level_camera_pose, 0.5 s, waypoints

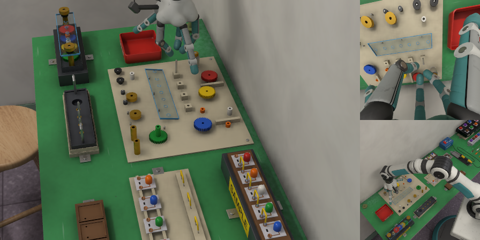R -3 808 1182, -1 100 -1, 76 1 65, 16, tips 0 -16 147, 112 -36 130, 9 13 146, -10 13 147, -113 -37 129. Base. Camera 904, 1 66 75, 100 -1 0
R499702546499600499576501565016t500500500i500500500m500500500r500500500l500500500 B500500500

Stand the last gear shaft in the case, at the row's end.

R501705547500600500576500565016i502500498r500500501
